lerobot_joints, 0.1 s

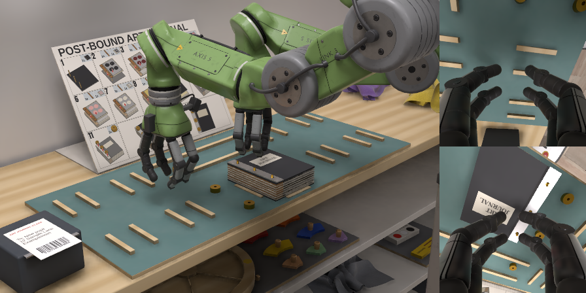R joints -33 -8 41 74 129 137 43, 419 22 90, 0 0 -100, -47 88 0, 16, tips 19 -16 147, 18 16 146, -18 16 146, -18 -16 147. L joints 5 -32 76 54 41 -120 41, 441 229 85, 0 -1 -100, -100 -10 0, 32, tips 18 24 147, 18 -24 147, -18 -24 147, -18 24 147. Torso joints 767. Base. Camera -495 939 626, 69 -62 -38, -67 -74 -2
{"right_j1.pos": -33.0, "right_j2.pos": -7.6, "right_j3.pos": 40.9, "right_j4.pos": 74.0, "right_j5.pos": 128.6, "right_j6.pos": 136.6, "right_j7.pos": 43.2, "right_grip.pos": 13, "right_thumb_x.pos": 18.5, "right_thumb_y.pos": -16.0, "right_thumb_z.pos": 146.5, "right_index_x.pos": 18.4, "right_index_y.pos": 16.1, "right_index_z.pos": 146.2, "right_middle_x.pos": -18.4, "right_middle_y.pos": 16.0, "right_middle_z.pos": 146.4, "right_ring_x.pos": -18.4, "right_ring_y.pos": -15.8, "right_ring_z.pos": 146.6, "left_j1.pos": 5.1, "left_j2.pos": -32.3, "left_j3.pos": 76.0, "left_j4.pos": 53.6, "left_j5.pos": 41.0, "left_j6.pos": -119.7, "left_j7.pos": 41.2, "left_grip.pos": 25, "left_thumb_x.pos": 18.2, "left_thumb_y.pos": 23.9, "left_thumb_z.pos": 146.6, "left_index_x.pos": 18.4, "left_index_y.pos": -23.7, "left_index_z.pos": 146.7, "left_middle_x.pos": -18.4, "left_middle_y.pos": -24.1, "left_middle_z.pos": 146.7, "left_ring_x.pos": -18.4, "left_ring_y.pos": 24.1, "left_ring_z.pos": 146.5, "t1.pos": 767.5, "forward.pos": 0.0, "left.pos": 0.0, "turn_left.pos": 0.0}

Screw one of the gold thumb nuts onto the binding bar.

{"right_j1.pos": -29.5, "right_j2.pos": -7.7, "right_j3.pos": 44.9, "right_j4.pos": 69.4, "right_j5.pos": 129.2, "right_j6.pos": 135.7, "right_j7.pos": 17.9, "right_grip.pos": 13, "right_thumb_x.pos": 18.5, "right_thumb_y.pos": -16.1, "right_thumb_z.pos": 146.6, "right_index_x.pos": 18.4, "right_index_y.pos": 17.1, "right_index_z.pos": 146.9, "right_middle_x.pos": -18.4, "right_middle_y.pos": 15.8, "right_middle_z.pos": 146.4, "right_ring_x.pos": -18.4, "right_ring_y.pos": -15.7, "right_ring_z.pos": 146.7, "left_j1.pos": 5.1, "left_j2.pos": -32.3, "left_j3.pos": 76.0, "left_j4.pos": 53.6, "left_j5.pos": 41.0, "left_j6.pos": -119.7, "left_j7.pos": 41.2, "left_grip.pos": 25, "left_thumb_x.pos": 18.2, "left_thumb_y.pos": 23.4, "left_thumb_z.pos": 146.5, "left_index_x.pos": 18.4, "left_index_y.pos": -23.7, "left_index_z.pos": 146.6, "left_middle_x.pos": -18.4, "left_middle_y.pos": -23.8, "left_middle_z.pos": 146.6, "left_ring_x.pos": -18.4, "left_ring_y.pos": 23.4, "left_ring_z.pos": 146.5, "t1.pos": 767.4, "forward.pos": 0.0, "left.pos": -0.2, "turn_left.pos": 0.0}
